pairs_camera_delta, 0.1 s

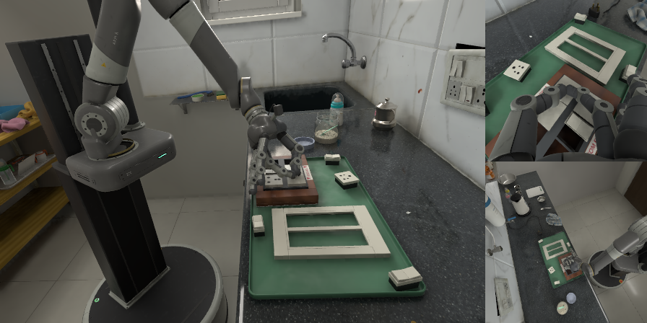R 131 24 741, 49 82 -30, -83 34 -43, 0, tips 0 -10 172, 30 113 166, 0 8 176, -30 114 165. Base. Camera 444, -9 -88 -46

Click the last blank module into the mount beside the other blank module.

position x=-5 y=-3 z=-4 rotation rx=+0.6 ry=-0.6 rz=+1.8 thumb thumb_x=+0 thumb_y=-10 thumb_z=+2 index index_x=+0 index_y=+4 index_z=-3 middle middle_x=+0 middle_y=+5 middle_z=-1 ring ring_x=+0 ring_y=+2 ring_z=-1 | base forward=+0 left=+0 turn_left=+0.0
